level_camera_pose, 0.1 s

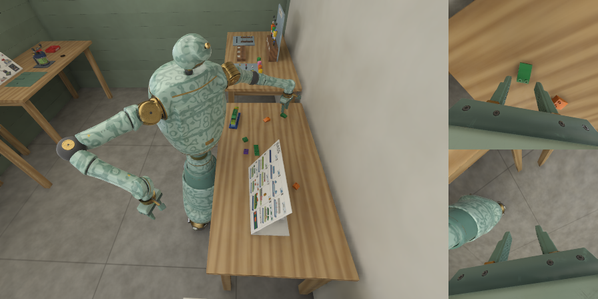R -344 909 437, 0 100 -1, -34 -1 -94, 50. L 436 1021 1319, 1 100 -2, -67 0 -74, 49. Base. Camera 1087, -2 74 67, 100 3 0
R414727359500600499466499406050 L609755580501600498433500426049 B500500500

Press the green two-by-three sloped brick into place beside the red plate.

L609759581502600500436501423049
